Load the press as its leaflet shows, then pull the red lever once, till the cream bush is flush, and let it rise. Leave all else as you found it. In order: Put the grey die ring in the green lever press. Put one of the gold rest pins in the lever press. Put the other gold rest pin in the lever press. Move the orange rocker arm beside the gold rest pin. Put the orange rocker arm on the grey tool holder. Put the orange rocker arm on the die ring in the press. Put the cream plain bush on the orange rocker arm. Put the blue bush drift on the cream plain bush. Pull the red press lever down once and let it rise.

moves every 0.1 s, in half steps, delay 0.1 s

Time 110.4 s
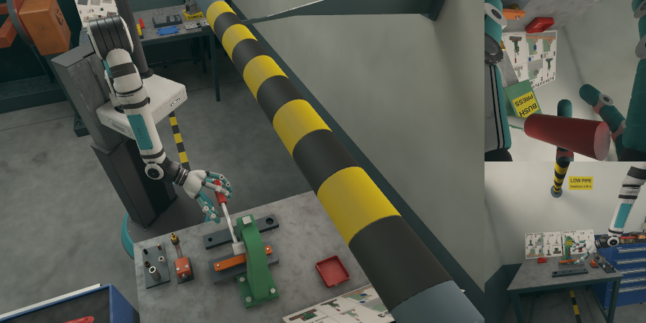C547 R480708408588544481546413515083t500406645i592471644m514520647r482524647l409470644e410584451

R494522498494496501500
R494520498494496501500
R494512498
R496506499
hold
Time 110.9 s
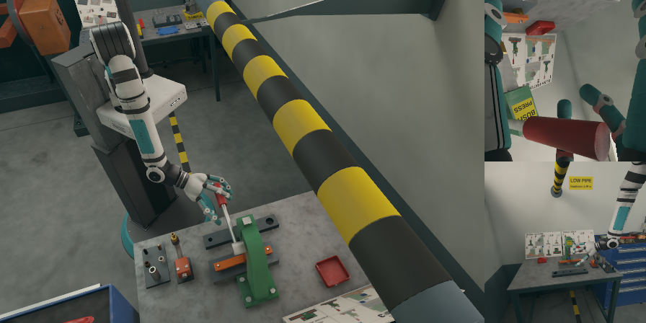C547 R480712408588544481548415522083t500406645i592471644m515520647r482523647l409470644e411587448

hold
R494510498498500499500
R494514498
R494512498500500500500
R494508498501500498500
Rm498498499
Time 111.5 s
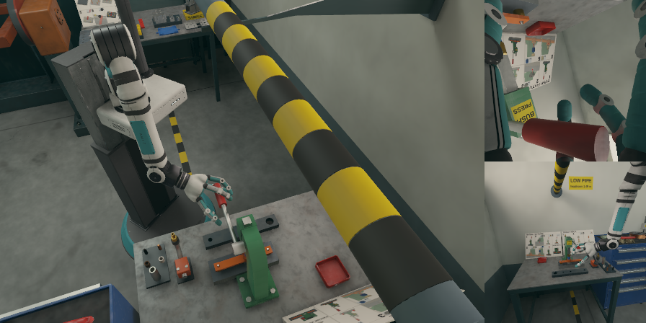C547 R480713408587545481548416524084t500406645i592471644m515521647r481524647l409470644e412588448

Rm498497499
R493504496m497496498
R494492498508504496500m497495498
R493476499516508493500
R494456498525512489500m501501501
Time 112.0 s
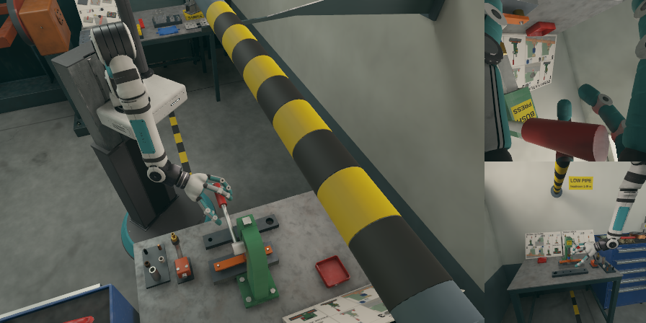C547 R480712408587545481548415521080t500406645i592471644m513518646r483522647l409470644e412587448

R496442499530514486500m502503502
R497436497533516483500m502503501r500494498
R497514500492496504500
hold
hold
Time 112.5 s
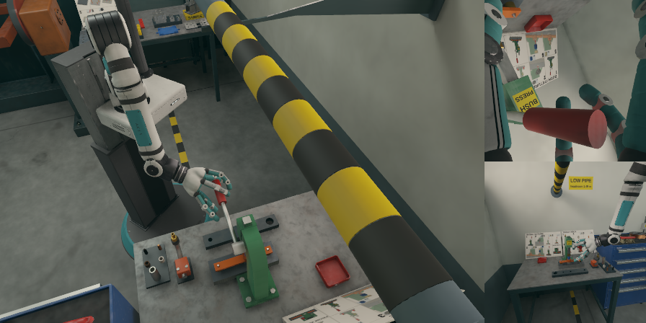C547 R480707409588544482547412511078t500406645i592471644m514519646r484517645l409470644e409582453

hold
hold
R497478497514506493500
R498458493523512488500
R498450493527514486500
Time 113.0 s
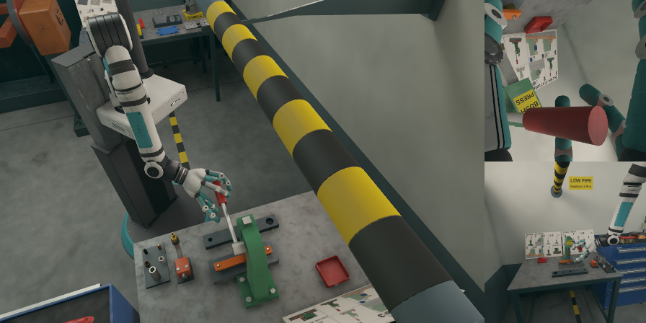C547 R481704408589542482544410505078t500406646i592471644m514520646r485516645l409470644e409583452

R497450495528514485500
R496450492528514485500
R496450492528514485500
R499448489531514484500
R500446484531514484500
